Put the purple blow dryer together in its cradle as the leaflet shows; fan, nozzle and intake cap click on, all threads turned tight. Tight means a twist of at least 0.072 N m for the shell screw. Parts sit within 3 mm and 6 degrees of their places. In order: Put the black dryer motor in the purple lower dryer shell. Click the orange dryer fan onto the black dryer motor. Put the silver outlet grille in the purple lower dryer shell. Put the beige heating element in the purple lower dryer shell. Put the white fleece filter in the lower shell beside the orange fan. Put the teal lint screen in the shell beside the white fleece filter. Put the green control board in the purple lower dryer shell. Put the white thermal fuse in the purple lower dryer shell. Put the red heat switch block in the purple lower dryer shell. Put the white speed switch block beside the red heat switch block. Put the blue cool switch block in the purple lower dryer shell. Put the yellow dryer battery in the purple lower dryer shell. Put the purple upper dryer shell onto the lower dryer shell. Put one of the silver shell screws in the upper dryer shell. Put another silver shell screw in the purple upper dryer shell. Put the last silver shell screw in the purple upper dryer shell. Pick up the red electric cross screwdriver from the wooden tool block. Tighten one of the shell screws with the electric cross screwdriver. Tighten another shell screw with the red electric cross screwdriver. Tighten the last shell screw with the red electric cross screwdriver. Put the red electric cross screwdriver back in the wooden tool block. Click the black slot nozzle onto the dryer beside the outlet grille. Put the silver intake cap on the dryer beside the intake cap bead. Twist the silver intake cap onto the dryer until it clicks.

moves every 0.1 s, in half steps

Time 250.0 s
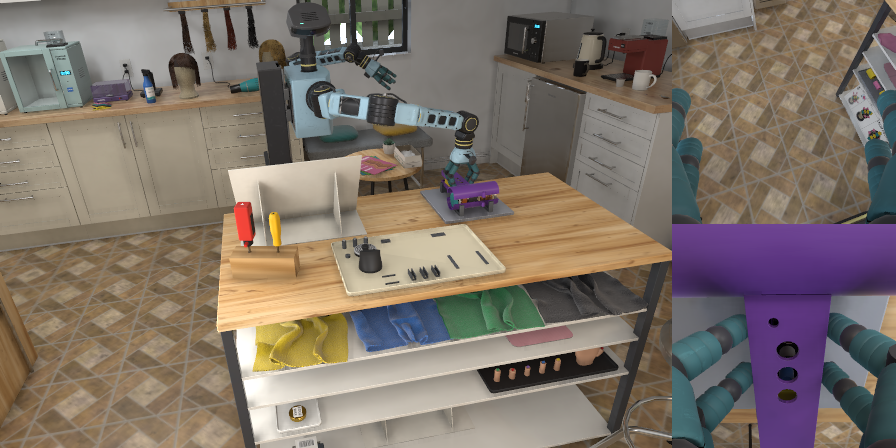C527 R601673659499600500402499481041t519473630i519531631m481531631r481473631e530599639 L555616833579561490487500401112t519566631i519434631m481434631r481566631e444598871

hold
hold
hold
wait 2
R498504499
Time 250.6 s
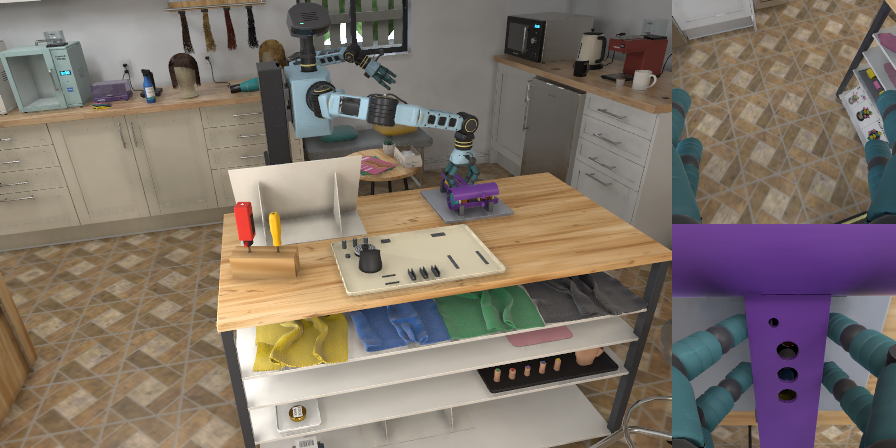C527 R601674659499600500402499481041t519473630i519531631m481531631r481473631e530599639 L555616833579561490487500401112t519566631i519434631m481434631r481566631e444598871

R498508499
R499510502
R499510502
R497510501
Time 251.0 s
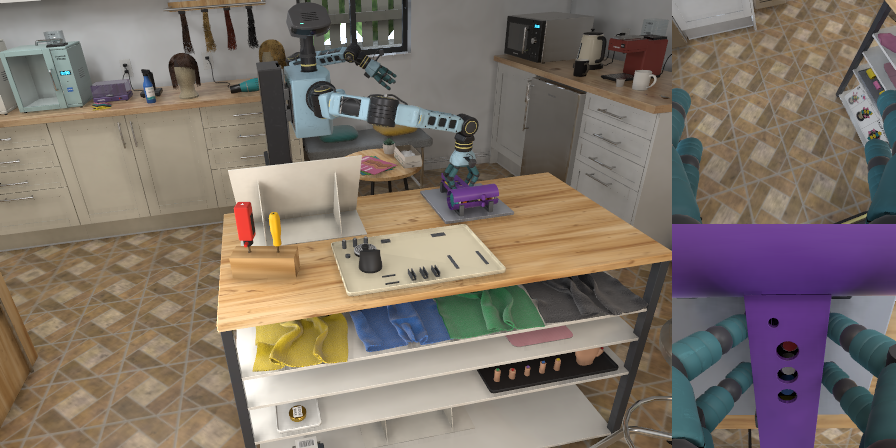C527 R601676659499600500402499481041t519473630i519531631m481531631r481473631e530600639 L555616833579561490487500401112t519566631i519434631m481434631r481566631e444598871

R498510499
R498510499
R498508499
hold
